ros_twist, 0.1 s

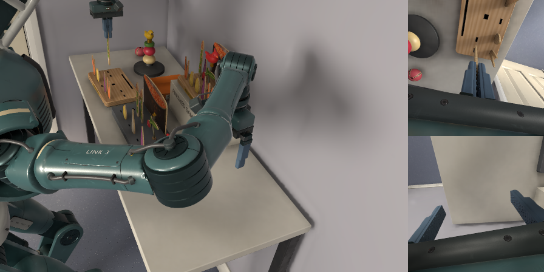R 468 -293 240, 0 0 -100, 0 100 0, 110. L 503 492 199, -2 -1 -100, -100 8 2, 3. Base. Camera 15 -776 783, 49 61 -62, 82 -56 10

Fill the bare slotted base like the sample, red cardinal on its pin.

right_twist: {linear: {x: 0.000, y: 0.000, z: 0.000}, angular: {x: 0.00, y: 0.00, z: 0.00}}
right_gripper: {position: 0.110}
left_twist: {linear: {x: 0.004, y: 0.037, z: -0.108}, angular: {x: 0.04, y: -0.05, z: 0.10}}
left_gripper: {position: 0.000}
cmd_vel: {linear: {x: 0.000, y: 0.000}, angular: {z: 0.00}}
